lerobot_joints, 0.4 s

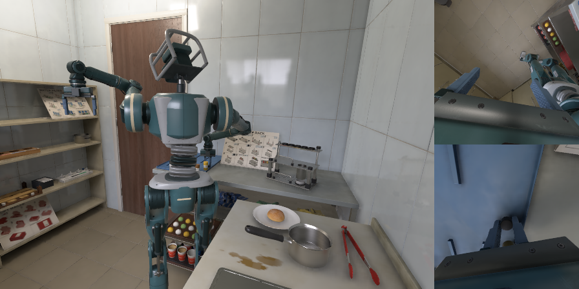R joints 64 44 -90 87 72 -72 62, 470 -237 19, -1 0 -100, -27 -96 0, 24. L joints 110 0 58 122 55 104 47, 154 472 425, 0 0 -100, 0 -100 0, 110. Torso joints 479. Base. Camera -1030 91 519, 94 -25 -22, -25 -97 3
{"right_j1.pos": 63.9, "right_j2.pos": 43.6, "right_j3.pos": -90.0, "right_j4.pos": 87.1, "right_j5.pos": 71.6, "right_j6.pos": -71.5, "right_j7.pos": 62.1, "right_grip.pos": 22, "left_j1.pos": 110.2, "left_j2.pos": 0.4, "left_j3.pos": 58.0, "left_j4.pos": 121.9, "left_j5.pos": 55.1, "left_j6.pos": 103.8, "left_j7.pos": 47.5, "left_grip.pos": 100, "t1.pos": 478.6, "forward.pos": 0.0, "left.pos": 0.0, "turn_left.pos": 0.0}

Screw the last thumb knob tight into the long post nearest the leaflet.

{"right_j1.pos": 65.1, "right_j2.pos": 45.5, "right_j3.pos": -89.4, "right_j4.pos": 89.8, "right_j5.pos": 72.3, "right_j6.pos": -73.2, "right_j7.pos": 61.4, "right_grip.pos": 0, "left_j1.pos": 110.2, "left_j2.pos": 0.4, "left_j3.pos": 57.9, "left_j4.pos": 121.9, "left_j5.pos": 55.1, "left_j6.pos": 103.8, "left_j7.pos": 47.5, "left_grip.pos": 100, "t1.pos": 478.6, "forward.pos": -0.1, "left.pos": 0.1, "turn_left.pos": 0.0}
